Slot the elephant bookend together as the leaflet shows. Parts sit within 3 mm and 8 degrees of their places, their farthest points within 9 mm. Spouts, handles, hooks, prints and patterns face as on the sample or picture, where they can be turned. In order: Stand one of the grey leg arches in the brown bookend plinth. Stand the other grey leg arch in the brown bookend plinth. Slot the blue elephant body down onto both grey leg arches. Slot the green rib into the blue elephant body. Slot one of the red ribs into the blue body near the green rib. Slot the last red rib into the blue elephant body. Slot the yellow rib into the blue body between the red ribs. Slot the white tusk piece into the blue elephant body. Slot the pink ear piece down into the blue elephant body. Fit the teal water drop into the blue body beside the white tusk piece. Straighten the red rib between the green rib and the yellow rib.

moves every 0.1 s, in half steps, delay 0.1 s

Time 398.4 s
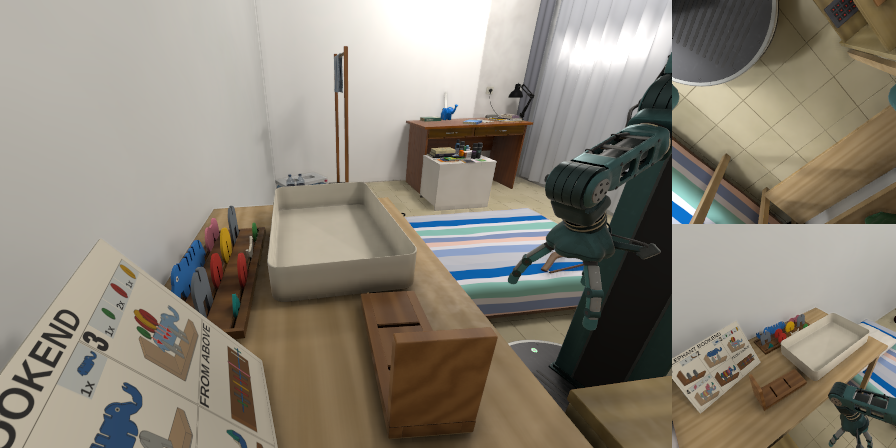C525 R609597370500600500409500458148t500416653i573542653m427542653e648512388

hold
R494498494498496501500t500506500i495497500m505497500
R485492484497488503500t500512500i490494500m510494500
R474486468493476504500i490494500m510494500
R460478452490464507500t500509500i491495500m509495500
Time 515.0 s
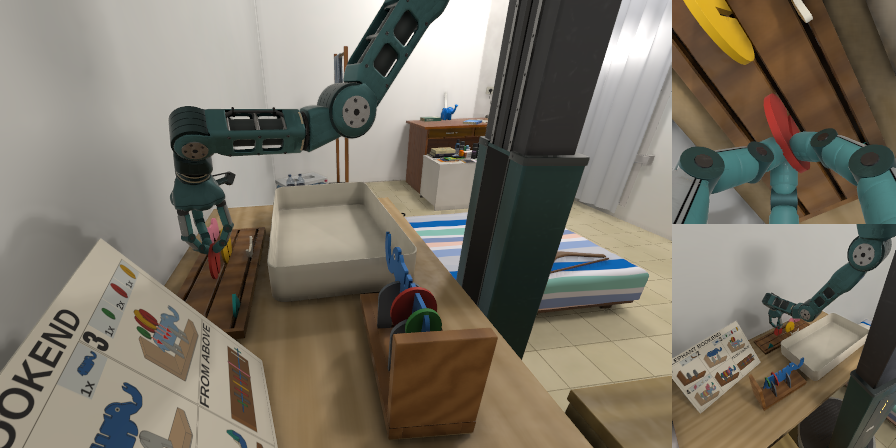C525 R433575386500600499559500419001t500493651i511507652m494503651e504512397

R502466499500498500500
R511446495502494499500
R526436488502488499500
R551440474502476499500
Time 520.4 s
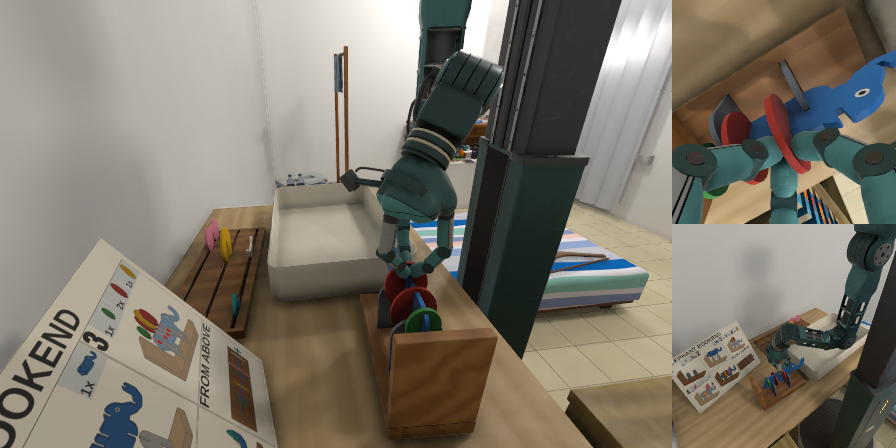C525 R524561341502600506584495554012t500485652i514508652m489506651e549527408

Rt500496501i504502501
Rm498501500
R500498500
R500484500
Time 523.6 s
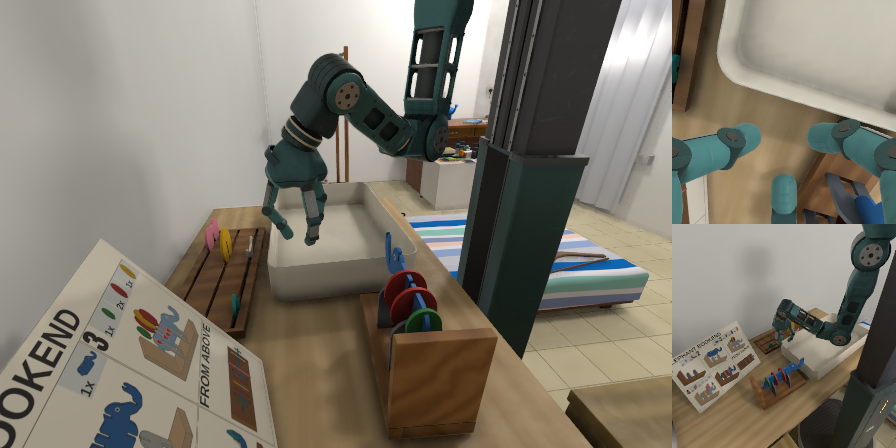C525 R480560373503600502599497487037t500473653i523514652m477513652e542527409

R417512563501540504500
R417512563501538504500
R417512563501538504500
R415512564501538504500
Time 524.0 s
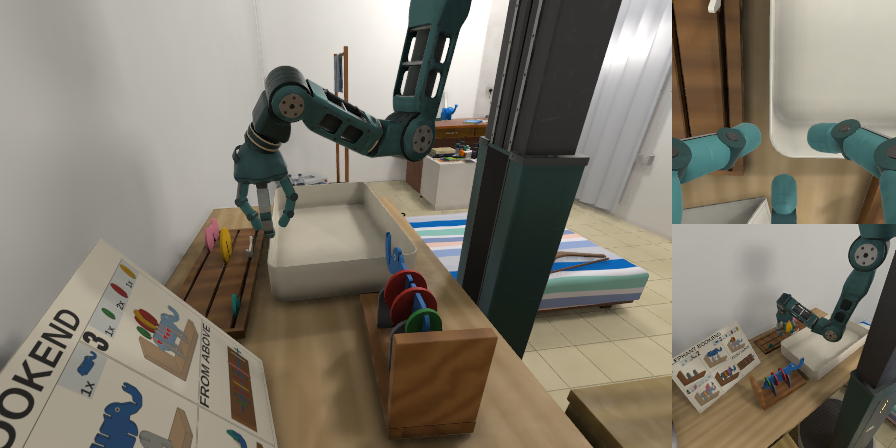C525 R460563388502600501590499456037t500473653i523514652m477513652e533525407

R417512563501538502500
R417512563499538502500
R417512563499538502500
R419512563501536504500
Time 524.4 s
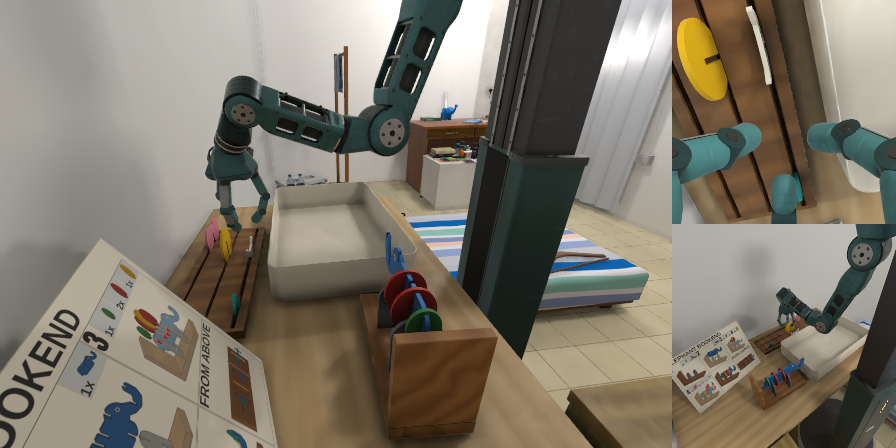C525 R444566400502600500576499435037t500473653i523514652m477513652e519521406

R425512556501534504500
R436514549501528502500
R457518532501520502500
R479520515501510502500
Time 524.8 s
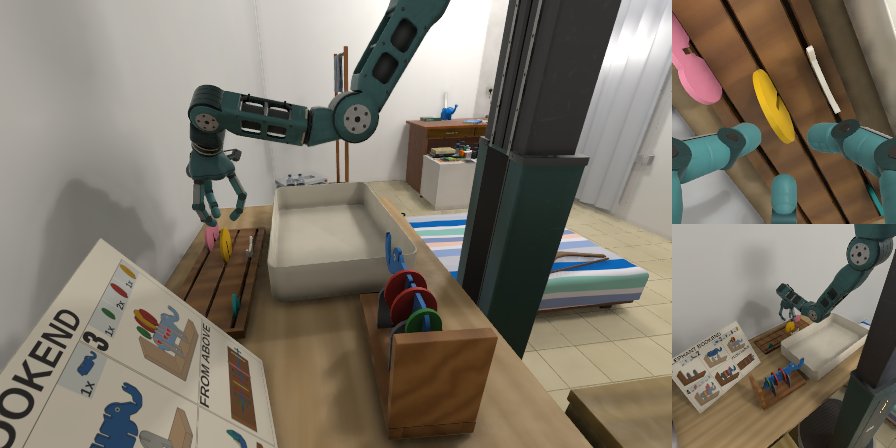C525 R430569410501600500561499421037t500473653i523514652m477513652e506515408

R495514504
hold
hold
R500500500
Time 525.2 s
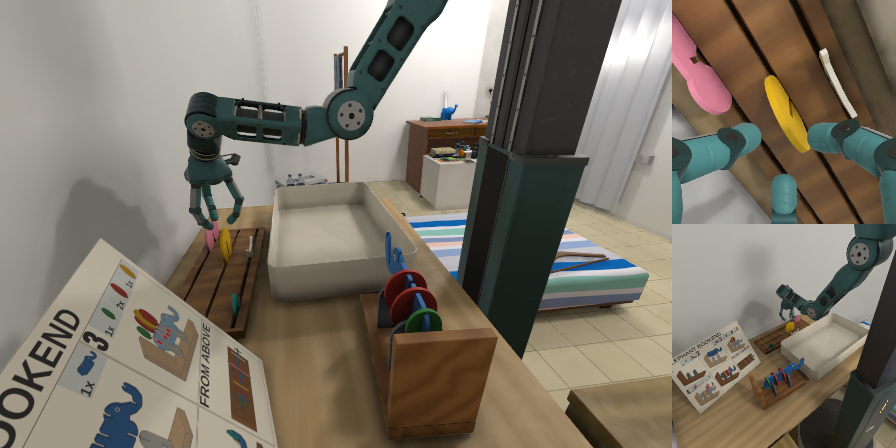C525 R430571411500600500560500420037t500473653i523514652m477513652e505515408

R500502500t500503499i498499500m502499500
R501508502t500506499i497498500m504498500
R502516501t500505500
R502524501t500504500i497498500m504498500
R501528502t500504500i497498500m504498500
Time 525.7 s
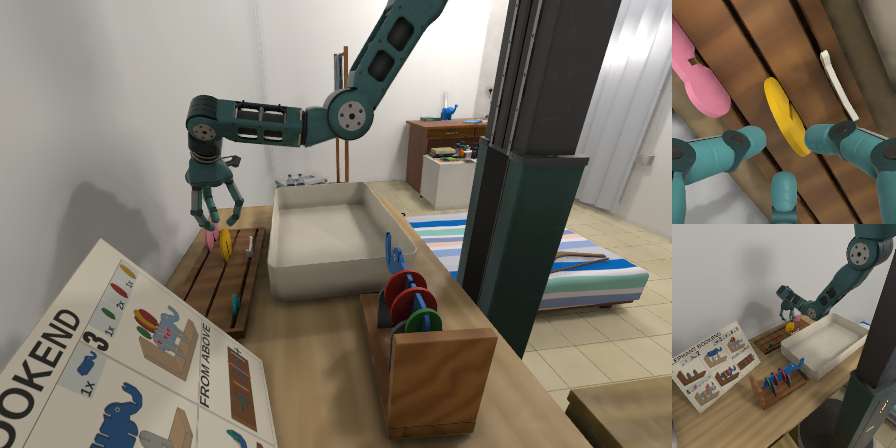C525 R430573411500600500560500420029t500478652i521512652m480512652e505515408

R500524500t500504500i497498500m504498500
R500516500t500504500i497498500m504498500
Rt500504500i496498500m504498500
R500502500t500504500m504498500
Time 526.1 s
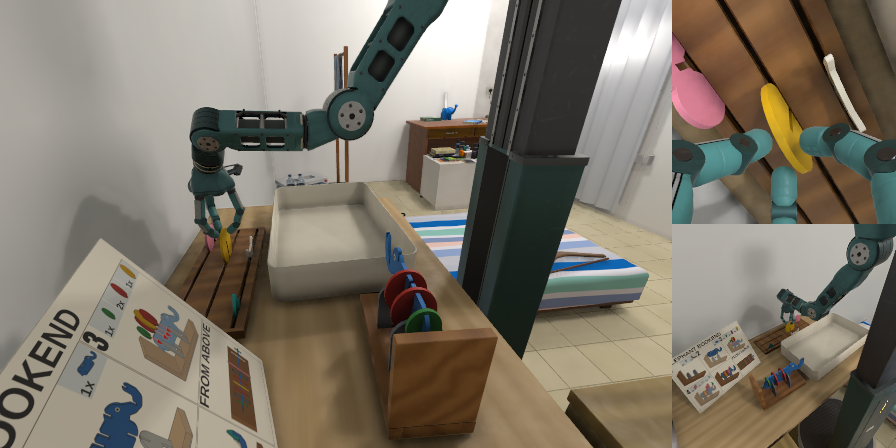C525 R430578411500600500560500420021t500483652i518510652m484509652e505515408

Rt500504500i496498500m504498500
Rt500504500i496498500m504497500
Rt500504500i496498500m504497500
Rt500504500i496498500m504497500
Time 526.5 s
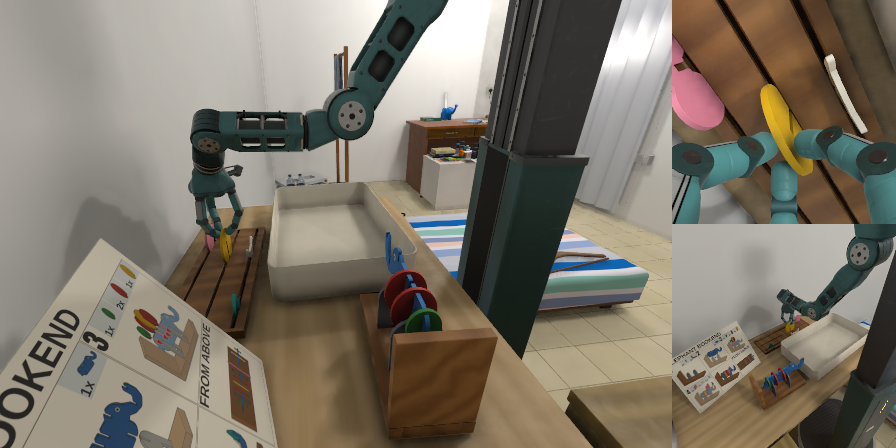C525 R430578411500600500560500420010t500488652i513508652m489506653e505515408

Rt500504500i500500501m505497500
Rt500499500m505497500
Ri500500499m506497499
Rt500508496i487493493m511494493
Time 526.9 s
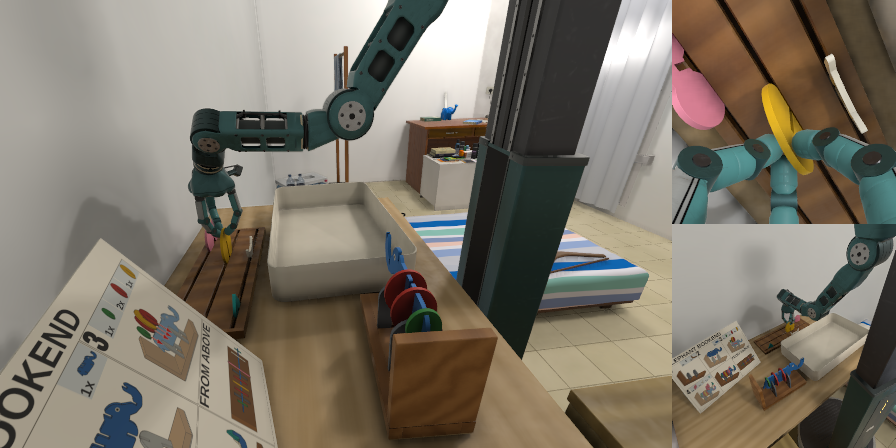C525 R430578411500600500560500420007t500489652i514508653m493504654e505515408

Rt500518491i477487485m520488484
Rt500523486i470482478m527485476
Rm526485477
R500492500
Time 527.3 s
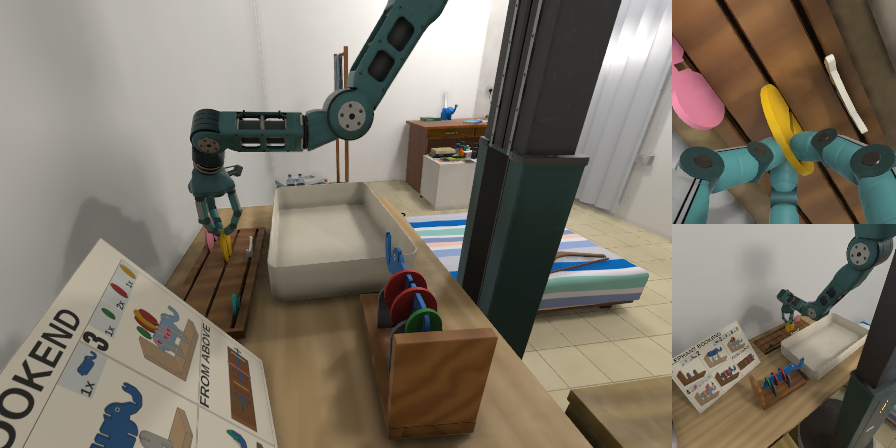C525 R430578411500600500560500420001t500493651i511507652m495503652e505515408

R500484500
R500476500
R500472500
R500480500
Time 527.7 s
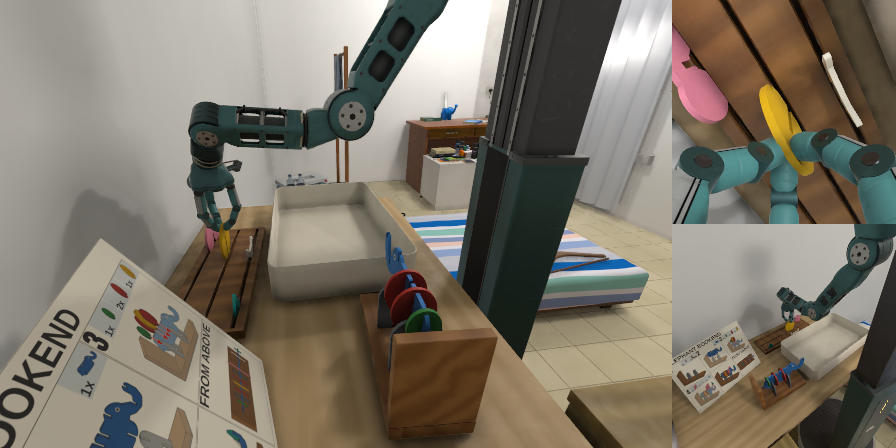C525 R430573411500600500560500420001t500493651i511507652m495503652e506515408

hold
hold
hold
R502484499
R507466496500498500500
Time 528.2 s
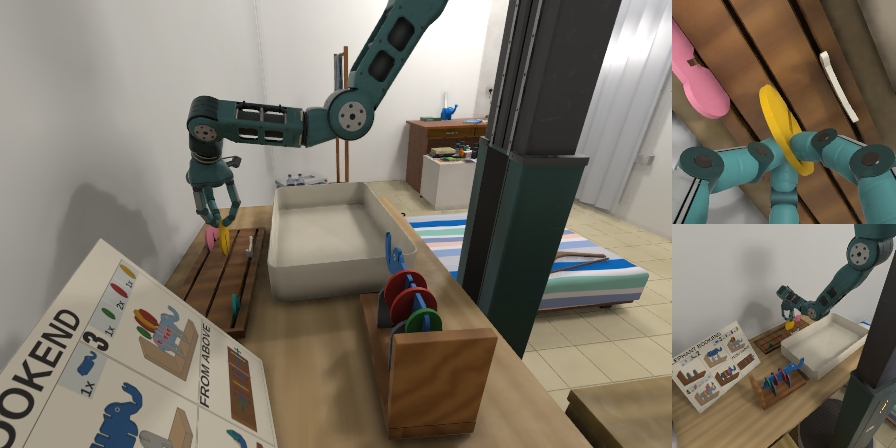C525 R430571411500600500560500420001t500493651i511507652m495503652e506515408

R523452480500490500500
R544446466502480499500
R564454451502470499500
R577466439501464498500
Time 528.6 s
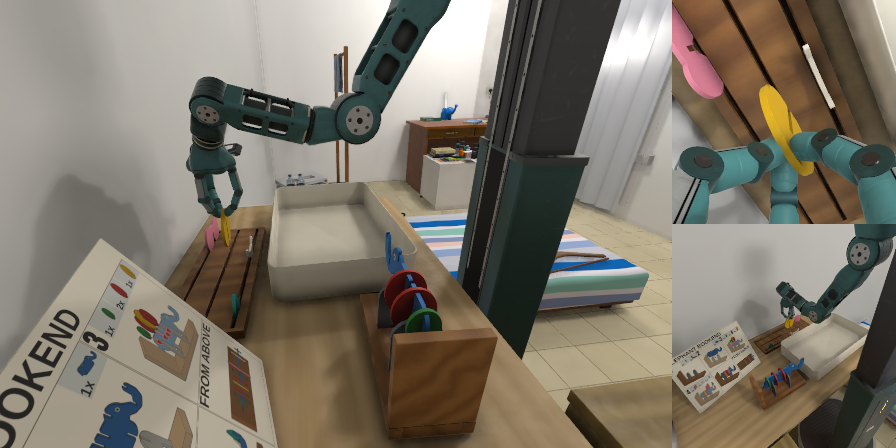C525 R436562406500600501568501426001t500493651i511507652m495503652e513519407

R584472432501462498500
R584474432499462498500
R584476434499462498500
R586476432501460498500
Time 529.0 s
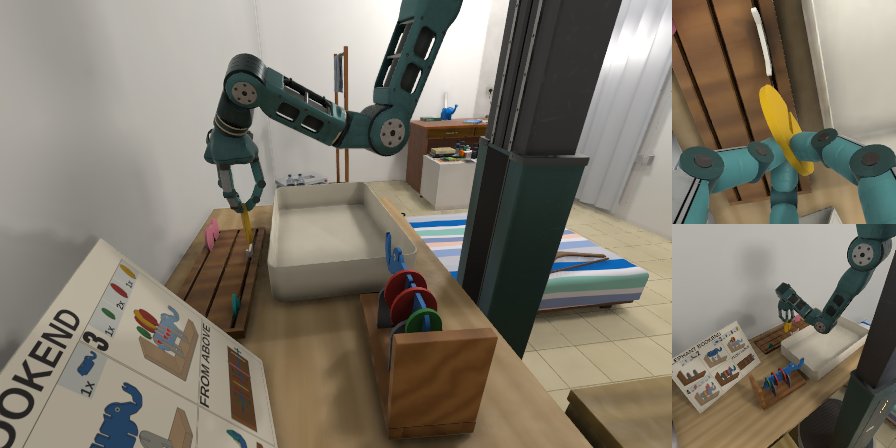C525 R454555392500600501585501448001t500493651i511507652m495503652e527524405

R586476432501460498500
R584476432499462498500
R584476432499462498500
R586476432501460498500
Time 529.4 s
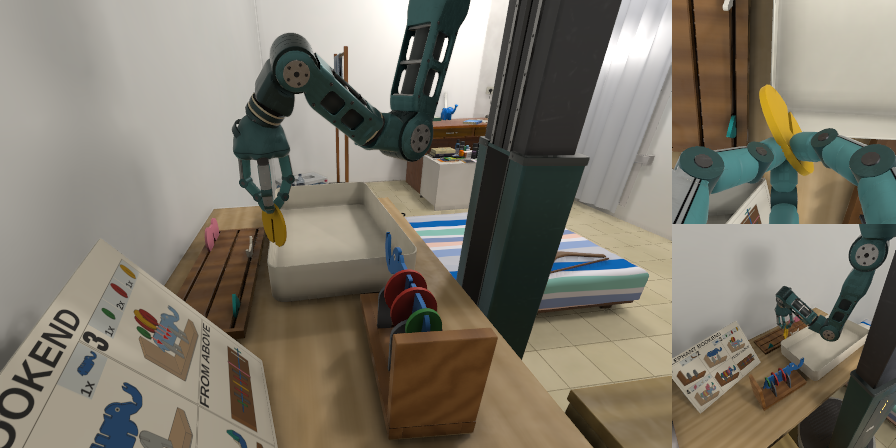C525 R472550378499600502597501474001t500493651i511507652m495503652e537526405

R585476430501460498500
R583476431499462498500
R584476432499462498500
R584476432501462496500
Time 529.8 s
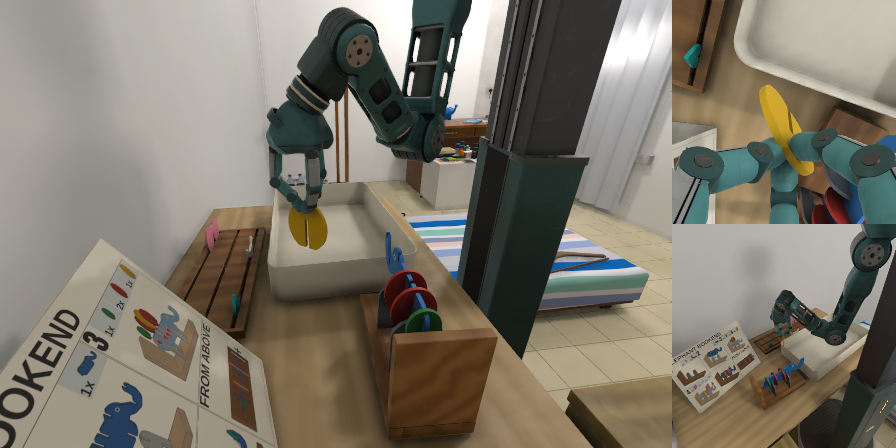C525 R490545363499600503600501503001t500493651i511507652m495503652e542526404

R585474430501460496500
R585474428499460498500
R585476430499460498500
R584478432499462498500
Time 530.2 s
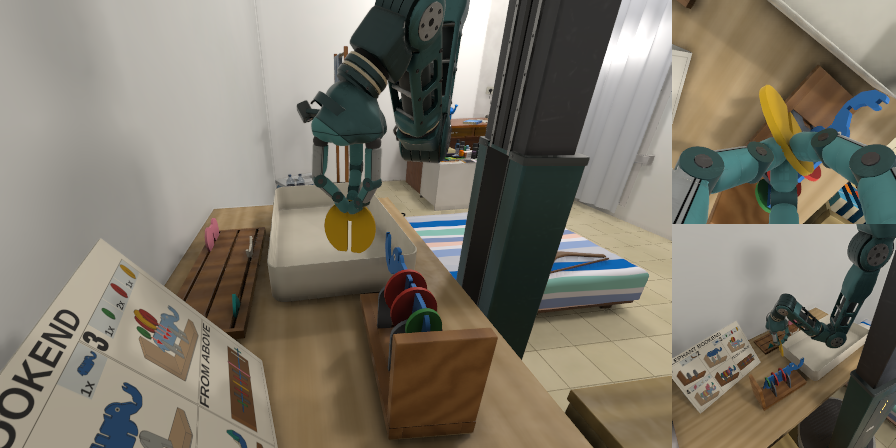C525 R508539349499600504595500532001t500493651i511507652m495503652e544525397

R577488437501466498500
R567502444501470498500
R541520464499480498500
R518528484
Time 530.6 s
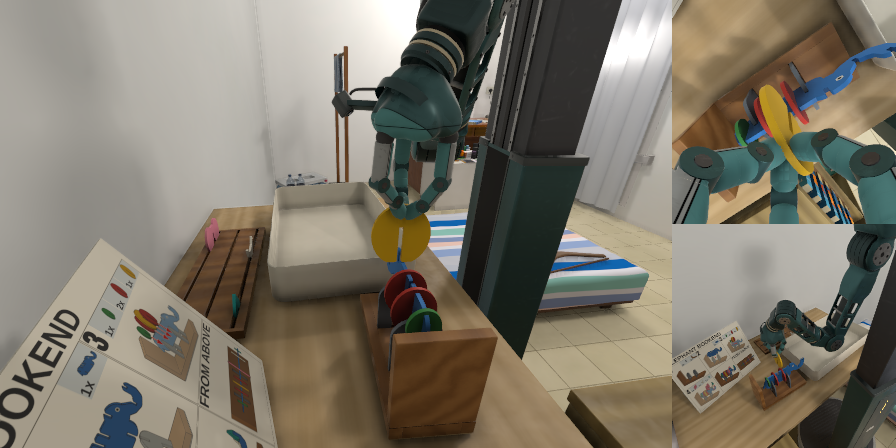C525 R524538337498600505584499554001t500493651i511507652m495503652e547524392

R505522496499498498500
hold
hold
hold
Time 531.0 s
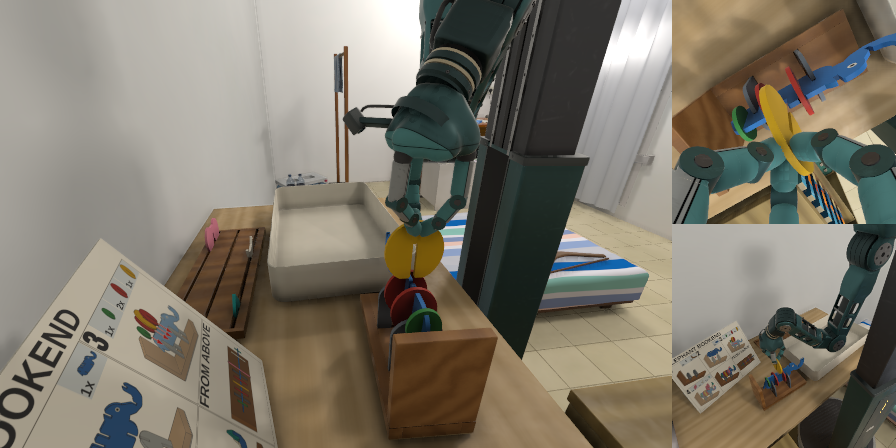C525 R525542336499600504583499555001t500493651i511507652m495503652e547525394

R502500499498502501500
R502502499
R502506501
R501510502500502500500
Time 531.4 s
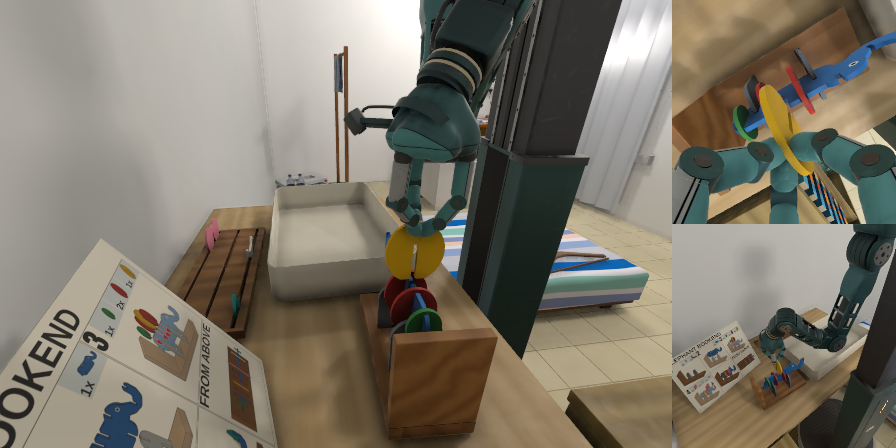C525 R525542335499600503584499554001t500493651i511507652m495503652e547525395

R500514500
R500518500
R500524500
R500528500
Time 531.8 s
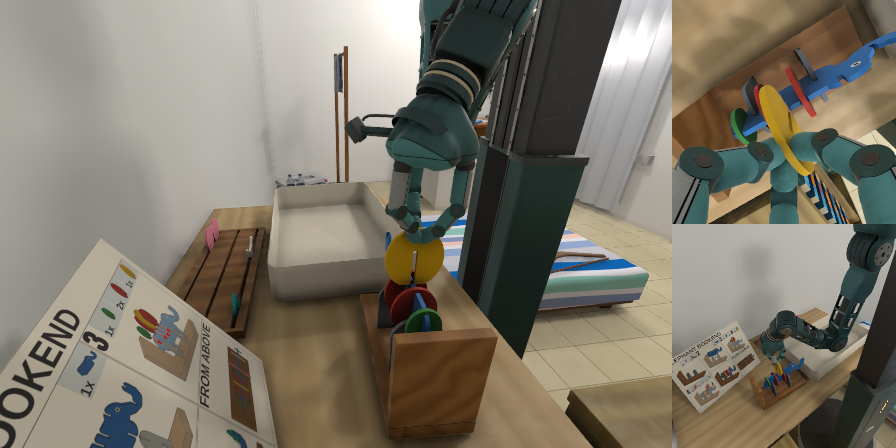C525 R525545335499600504584499554001t500493651i511507652m495503652e548526397

R500532500
R500534500
R498536501
R499536502
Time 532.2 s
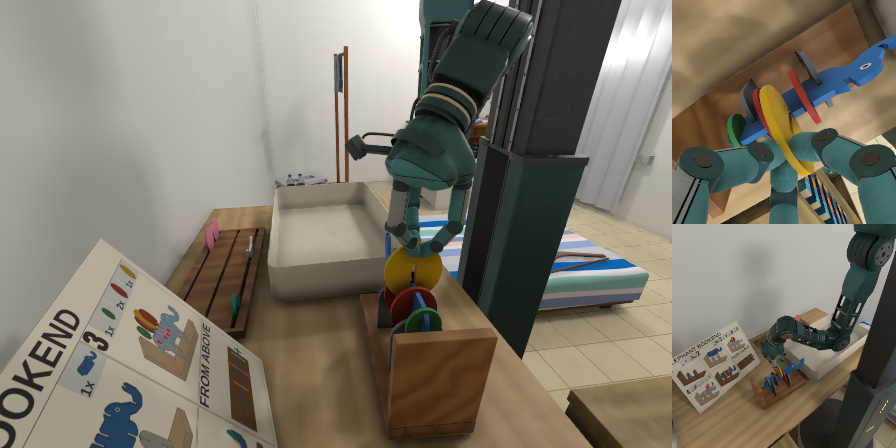C525 R525551335499600504584499554000t500494651i511507652m495503651e548526400

R501536502
R500536500
R498534501
R499530502
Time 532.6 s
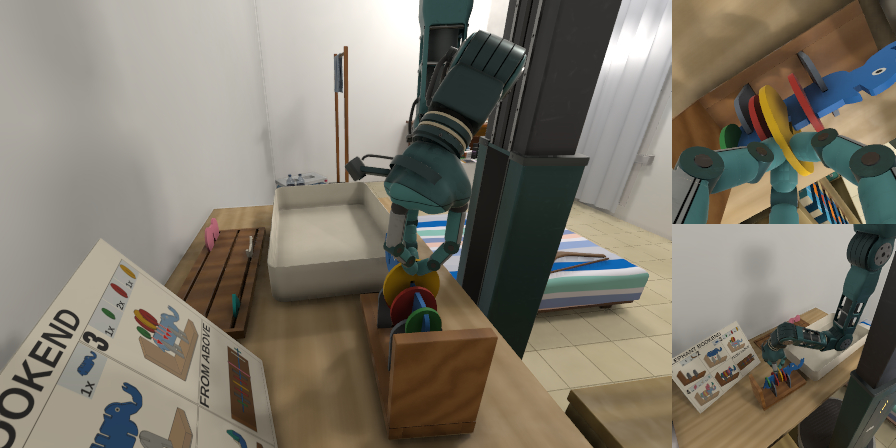C525 R525558335498600503584499554000t500494650i511507652m495503651e548527403

R501528502
Rm525486479
hold
hold
